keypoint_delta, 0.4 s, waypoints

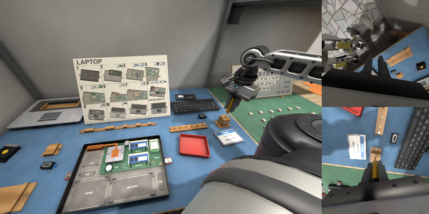R 297 319 390, 0 100 0, -51 0 86, 16. L -381 228 -74, 0 100 0, -75 0 66, 16. Base. Head -39 39. Camera 424, 0 63 78, 100 0 0

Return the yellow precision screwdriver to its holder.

R500500500510500483489500517 L500500500 B500500500 E501500
